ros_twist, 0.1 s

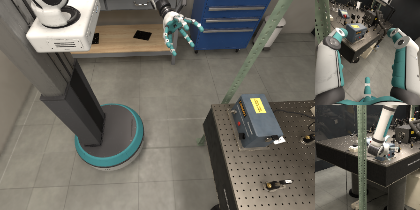R 552 1 1125, 41 -88 -25, -84 -25 -48, 150, tips 0 -83 147, 79 -26 147, 49 67 147, -49 67 147, -79 -26 147. Camera 401 -654 1614, 2 54 -84, 100 -5 0

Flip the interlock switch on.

twist: {linear: {x: -0.003, y: -0.067, z: -0.035}, angular: {x: 0.48, y: -0.42, z: -0.34}}
gripper: {position: 0.132}
thumb: {thumb_x: 0.000, thumb_y: 0.022, thumb_z: 0.000}
index: {index_x: -0.030, index_y: 0.010, index_z: 0.000}
middle: {middle_x: -0.020, middle_y: -0.038, middle_z: 0.000}
ring: {ring_x: 0.020, ring_y: -0.038, ring_z: 0.000}
little: {little_x: 0.030, little_y: 0.010, little_z: 0.000}
